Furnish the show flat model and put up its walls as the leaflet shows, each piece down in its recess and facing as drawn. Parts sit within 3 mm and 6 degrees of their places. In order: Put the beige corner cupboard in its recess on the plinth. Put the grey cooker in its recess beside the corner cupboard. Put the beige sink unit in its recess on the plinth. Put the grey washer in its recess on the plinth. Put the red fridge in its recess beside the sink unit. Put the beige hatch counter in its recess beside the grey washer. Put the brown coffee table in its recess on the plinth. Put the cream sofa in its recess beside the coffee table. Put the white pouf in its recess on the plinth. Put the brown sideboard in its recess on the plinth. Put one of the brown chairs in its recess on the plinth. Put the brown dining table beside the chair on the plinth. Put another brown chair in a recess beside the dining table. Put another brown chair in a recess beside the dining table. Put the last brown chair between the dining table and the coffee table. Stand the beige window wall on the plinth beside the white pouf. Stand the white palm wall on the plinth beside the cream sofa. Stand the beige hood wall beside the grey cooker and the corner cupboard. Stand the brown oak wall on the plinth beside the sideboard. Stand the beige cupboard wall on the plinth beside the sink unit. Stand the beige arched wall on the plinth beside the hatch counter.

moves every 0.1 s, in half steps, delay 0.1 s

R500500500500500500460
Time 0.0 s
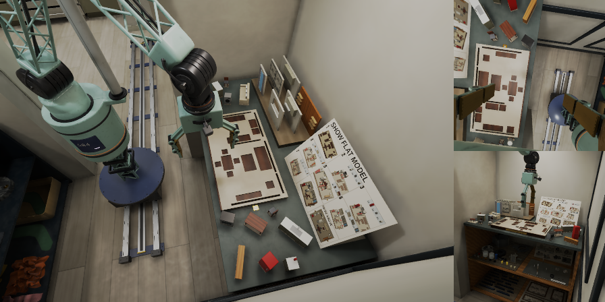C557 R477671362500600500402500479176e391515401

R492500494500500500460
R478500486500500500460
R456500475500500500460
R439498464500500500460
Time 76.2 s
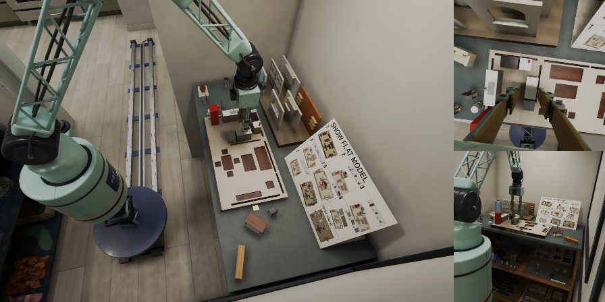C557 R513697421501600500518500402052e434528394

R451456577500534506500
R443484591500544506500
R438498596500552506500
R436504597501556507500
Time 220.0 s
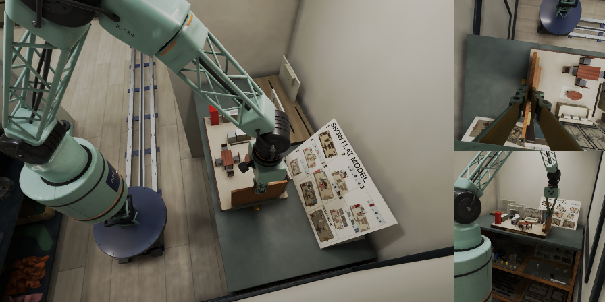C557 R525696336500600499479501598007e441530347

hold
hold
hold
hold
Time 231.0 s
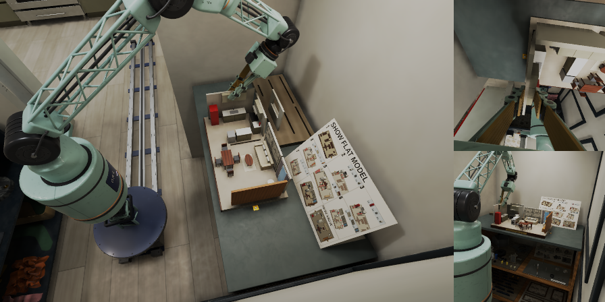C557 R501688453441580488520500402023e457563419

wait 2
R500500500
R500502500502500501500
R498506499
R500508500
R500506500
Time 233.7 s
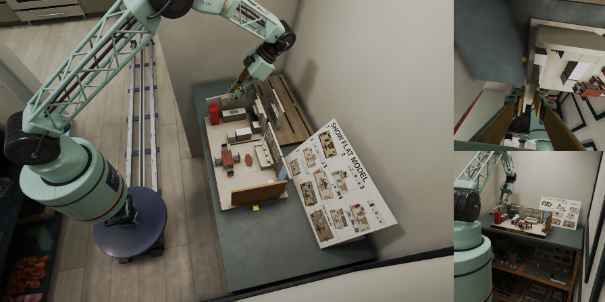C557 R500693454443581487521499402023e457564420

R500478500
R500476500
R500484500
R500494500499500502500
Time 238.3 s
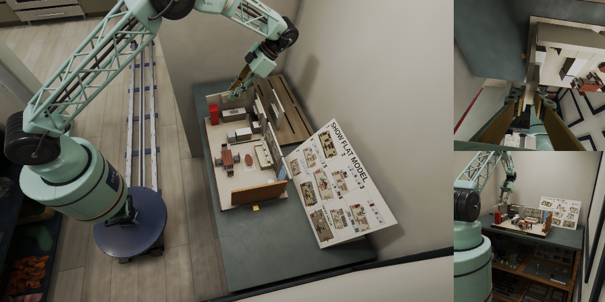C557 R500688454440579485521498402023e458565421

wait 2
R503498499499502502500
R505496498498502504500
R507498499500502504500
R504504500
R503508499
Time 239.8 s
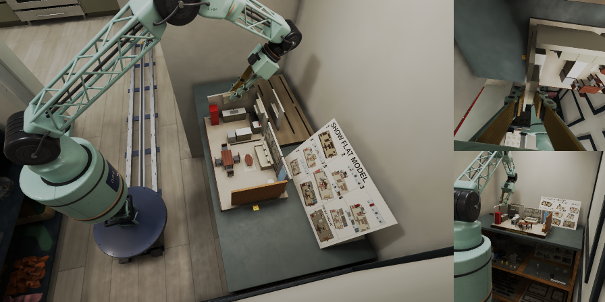C557 R502690454438577486520499402024e460569421

R494510500
R494508500495502496500
R496508500495502496500
R498510499
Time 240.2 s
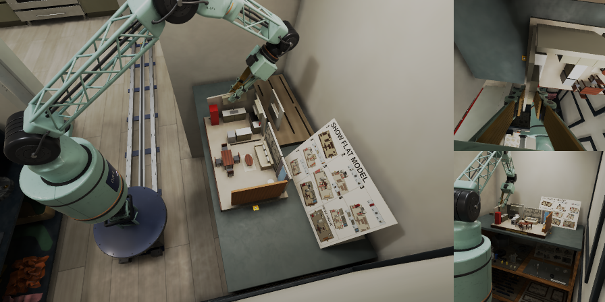C557 R501692454440578486521498402024e459568421

R500512500
R501512498496502500500
R500500500500500500500
R500498500498500499500
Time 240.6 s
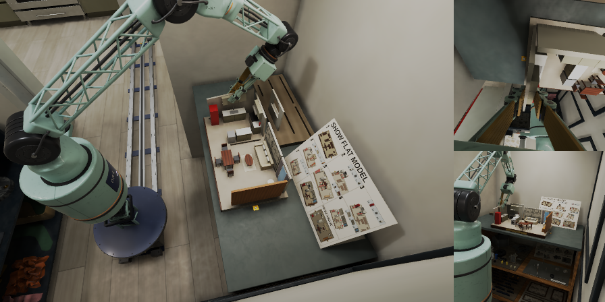C557 R501693454440579485521497402024e459568422

hold
R500500500
R501500498498502499500
hold
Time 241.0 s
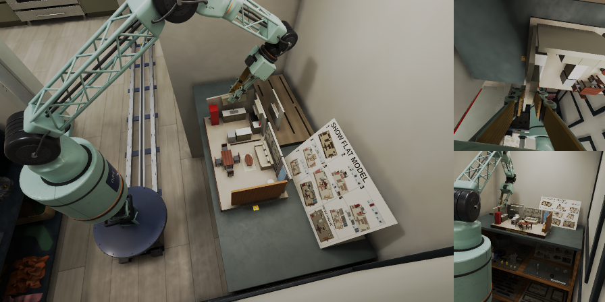C557 R501693454440579485521497402023e459568422

hold
R500494500496502498500
R500484500
R501478498
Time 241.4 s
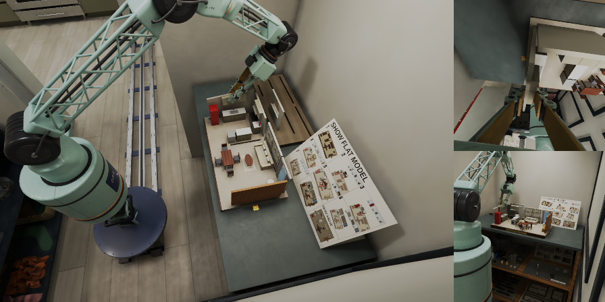C557 R501692454440579485521497402024e459567422

R501478498
R501484498
R501488498
R500492500
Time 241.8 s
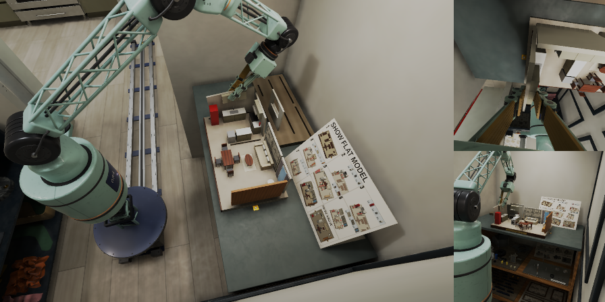C557 R501689454441579485521497402024e458565421

hold
hold
hold
hold
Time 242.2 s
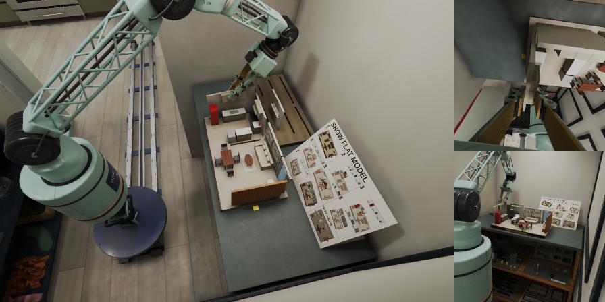C557 R501688454441579484521496402023e457565421

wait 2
R501498498
R500498494498502504500
R501498492498502506500
R500502494
R500506496
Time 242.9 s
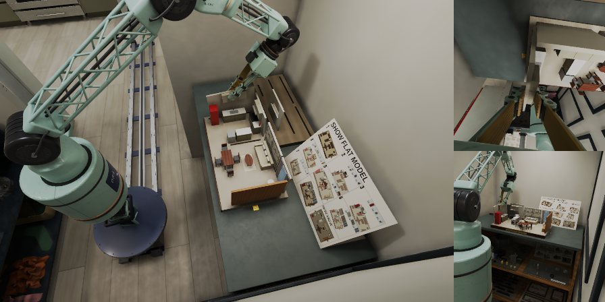C557 R501688453439578486521498402024e459567420

R501508498
R503508499
R504506500
R504506500
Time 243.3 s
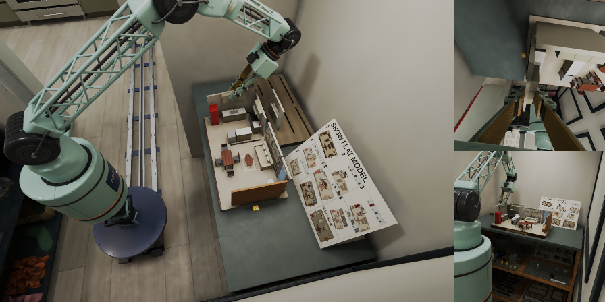C557 R501688453438577484521498402024e460569421

R503508499
R501510498
R496512498
R494514498498502495500
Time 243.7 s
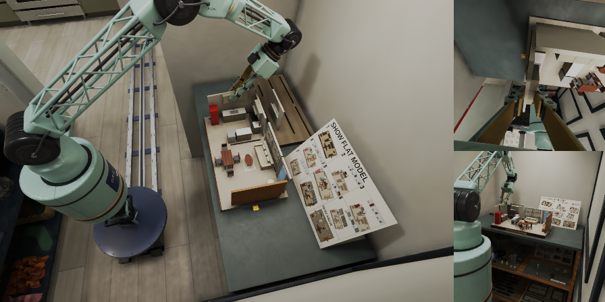C557 R502689453438577484521498402024e460569421

R492514499498502495500
R500500500500500500500
hold
R503498499
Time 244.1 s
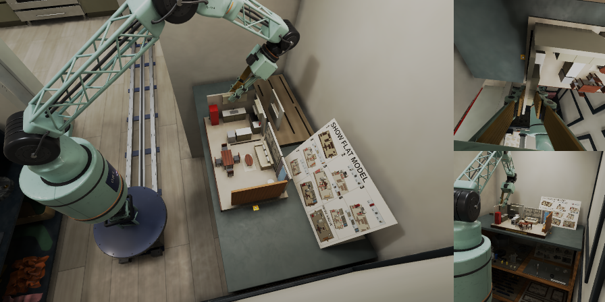C557 R502690453439578485521497402024e460569421

R500500500498500499500
hold
hold
R503492499499500497500
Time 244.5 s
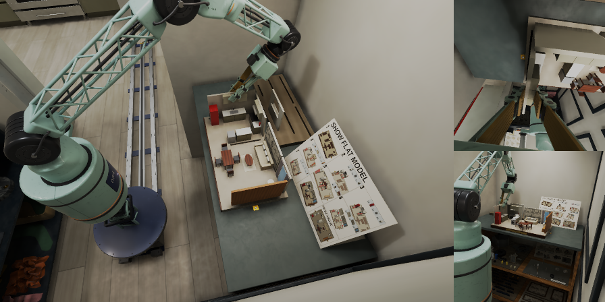C557 R502690453439577484521497402023e460569421

R503488499
R501486498
R501490498
hold
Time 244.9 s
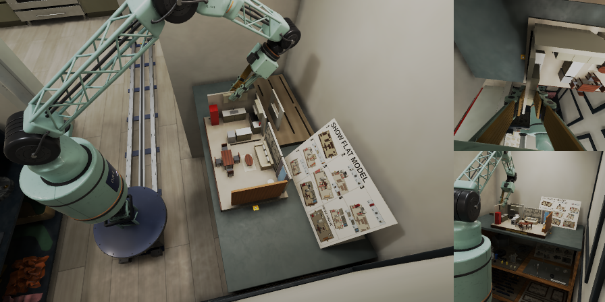C557 R502689453440578485520497402023e459567421

hold
hold
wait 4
R498498499499500502500
hold
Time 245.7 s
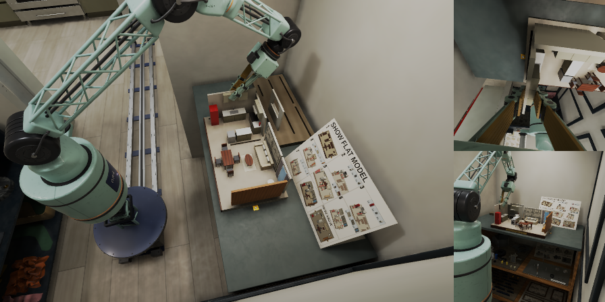C557 R502688453439578485520497402023e459567421

R496500498499498502500
R498504499
R500506500
R504504502
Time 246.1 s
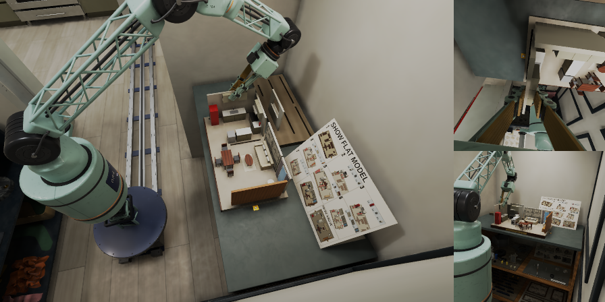C557 R502688453439578485521497402023e459567421

R504502502
R506500500
R504500500
R503504499
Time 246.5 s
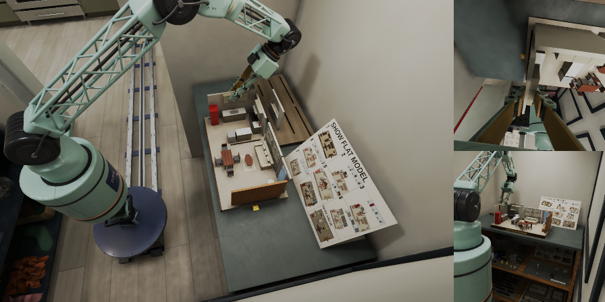C557 R502689453439577484521497402023e460569421

R500508500
R497510501
R494508500499500497500
R492510499498500495500
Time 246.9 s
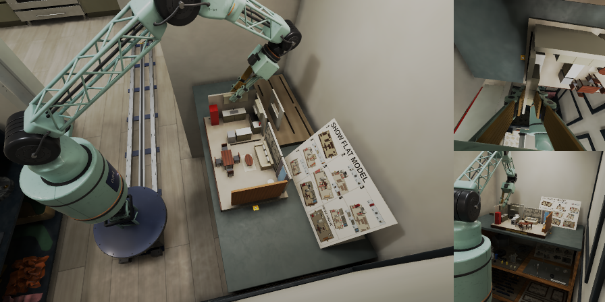C557 R502690453439577484521497402024e460569421

R491512501
R502498501499500502500
hold
hold
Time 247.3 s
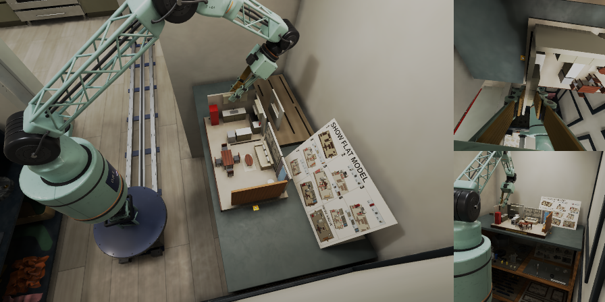C557 R502691453440578484521496402023e460569421

R498500499500500500500
R500500500
hold
hold
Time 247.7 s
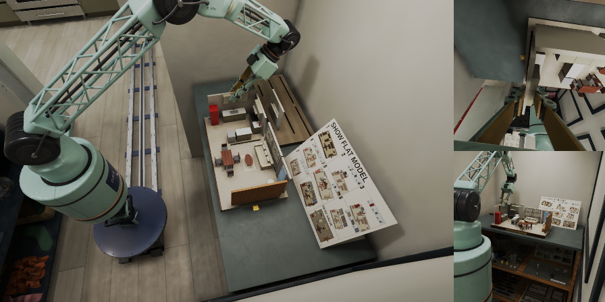C557 R502691453439578484521497402023e460569421

R500492500
R500484500
R500484500
R500488500
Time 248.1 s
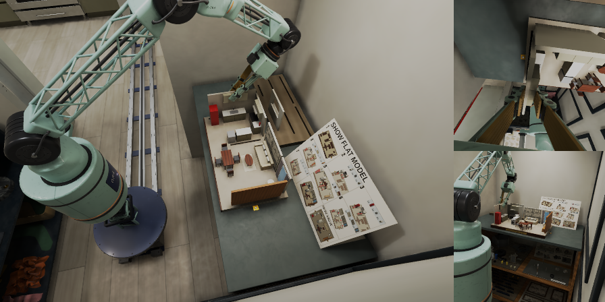C557 R502688453439578484521497402023e459567421

hold
hold
hold
hold
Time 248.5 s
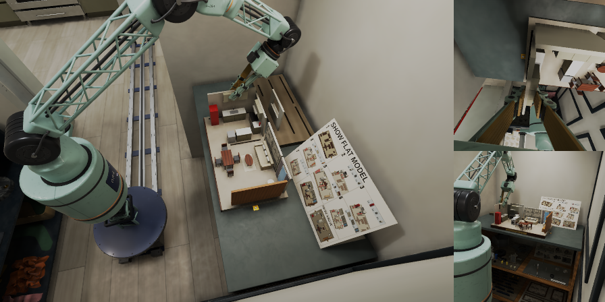C557 R502688453439578484521497402023e459567421

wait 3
R498500499
R496502500502500501500
R491504501501498503500
R491506501501498503500
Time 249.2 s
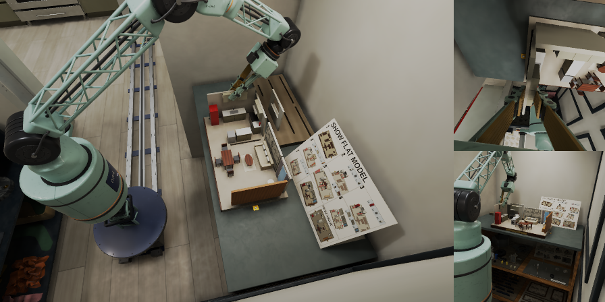C557 R501688453439578485521498402023e459567421

R493508501501500503500
R496508498
R500506500502500501500
R504504502
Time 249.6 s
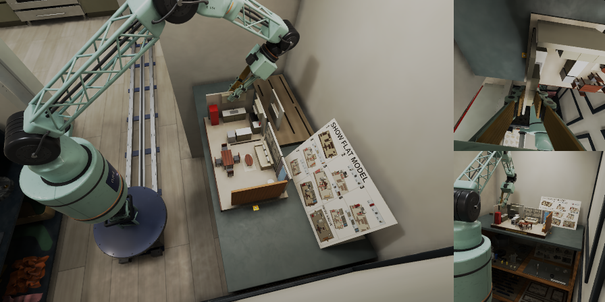C557 R500690453438577485522498402023e459568421

R506502500
R506500500
R504500500
R502504501
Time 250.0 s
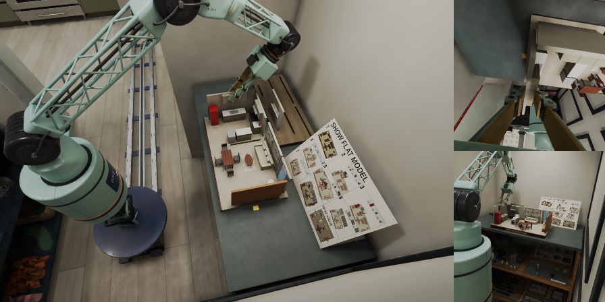C557 R501691454438577485522499402024e460569421

R500508500499500497500
R498510499
R496510500500500496500
R494508500498500495500
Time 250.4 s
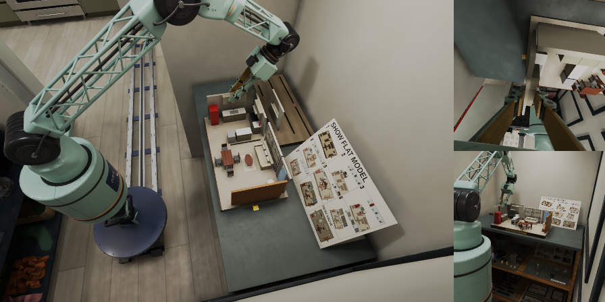C557 R501693453439578485522499402023e460569421

R493508501
R497508501497500497500
R500510500
R500510500
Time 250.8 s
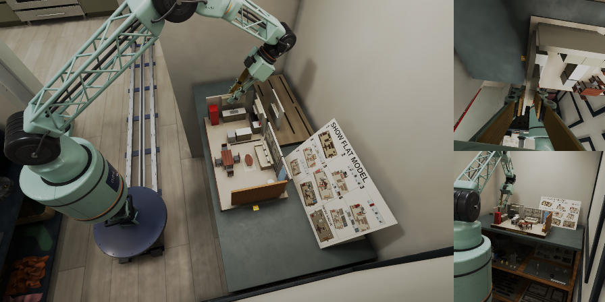C557 R500695454440579484522497403023e459568422

R500508500
R500504500
hold
R501498498498500499500
hold
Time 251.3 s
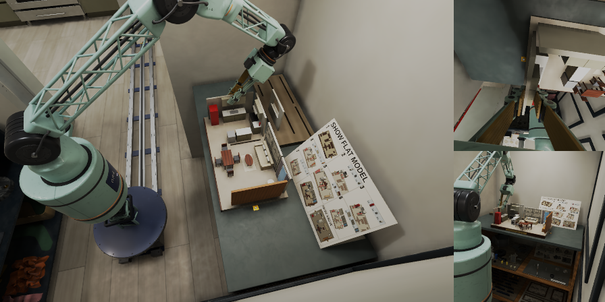C557 R500696454440579484522497402023e459569422

hold
R500500500498500499510
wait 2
R500500500
hold
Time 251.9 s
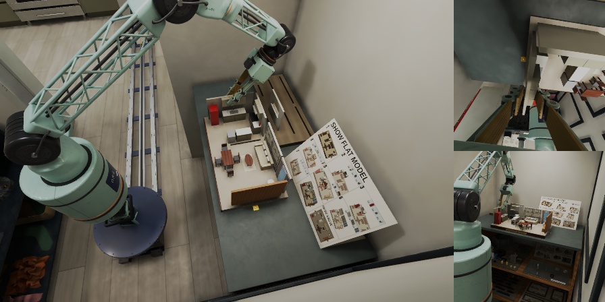C557 R500696454441579484522497402034e459569422

hold
R510488502
R522472505
R538454507
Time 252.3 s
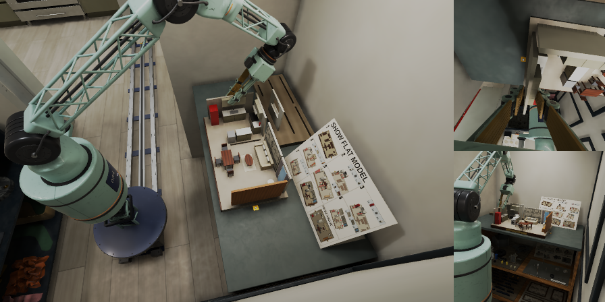C557 R502693454441579484522496403034e459569422

R550442510
R567434511500498500500
R577434508501492498490
R571448506503474493500
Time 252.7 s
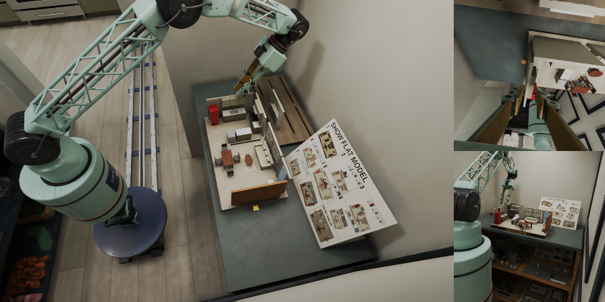C557 R515680456442580483524497403032e463574422

R556466502506456485500
R543478501508446482500
R543484496510444480500
R545488495513444479500
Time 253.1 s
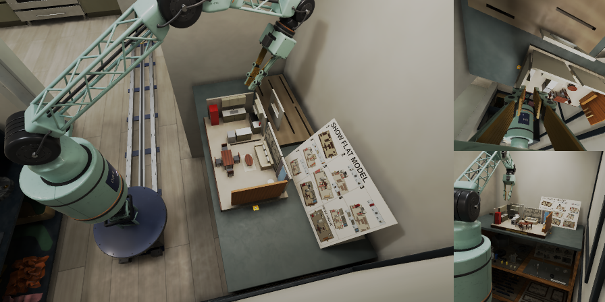C557 R525675456458586472554499416024e459572426

R544490492515444480500
R546496493517444481500
R547502491518444482500
R543506490520444482500
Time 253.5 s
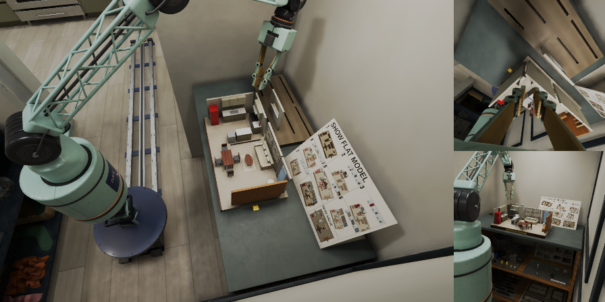C557 R533674455476592470578500438024e454564426

R541510489521444485500
R542512487522444488500
R542514487524446490500
R540514486525446491500
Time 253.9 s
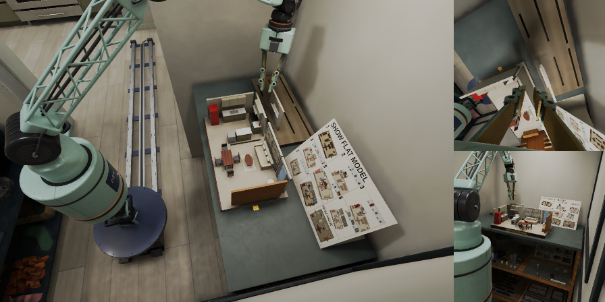C557 R543676452495598480597501477024e449552419

R540518488526446494500
R540518486525448497500
R541520485523452501500
R538522486517466501500
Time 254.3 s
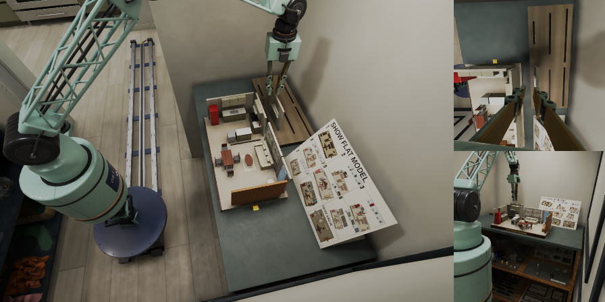C557 R550679450500600493600501509024e449549413

R535522489511480500500
R525520493507490499500
R515518495
R505512498501500498500
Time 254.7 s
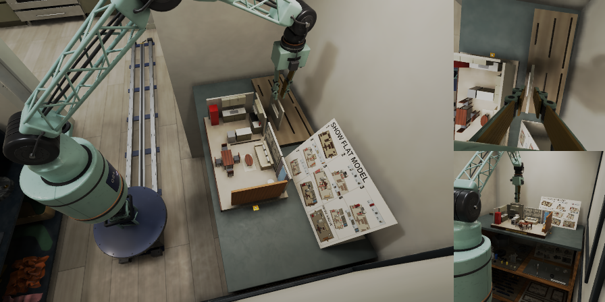C557 R556684447499600500597501523024e455554408

R503510499
hold
hold
hold
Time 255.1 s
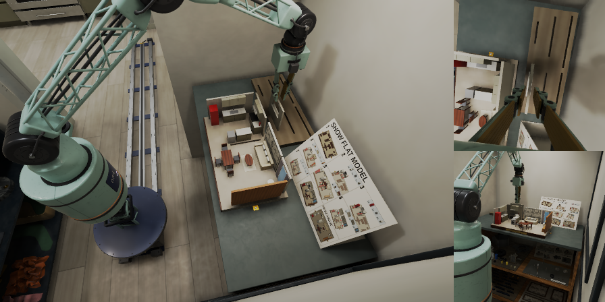C557 R556685447500600500597500523024e455554408

hold
hold
R499522502
R499544502
R500556504
